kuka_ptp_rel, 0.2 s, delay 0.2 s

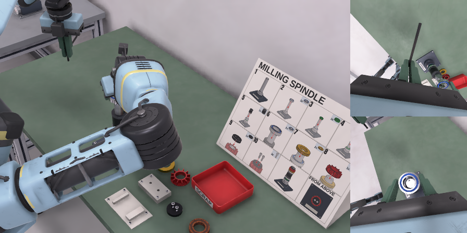R joints 138 28 -109 100 -67 39 -12, 538 17 218, 16 62 -77, 97 -26 0, 54. L joints 146 43 -103 102 111 -92 98, 497 217 271, 1 0 -100, 66 -75 1, 4. Torso joints 389. Base. Camera -9 -892 1006, 49 59 -64, 77 -64 1

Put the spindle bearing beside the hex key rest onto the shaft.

R: PTP_REL {A1 -0.03, A2 0.00, A3 -0.04, A4 0.09, A5 -0.14, A6 -0.10, A7 0.12}
R: GRIP(43.8)
L: PTP_REL {A1 0.03, A2 -0.01, A3 0.01, A4 0.06, A5 0.01, A6 -0.01, A7 0.07}
L: GRIP(0.0)
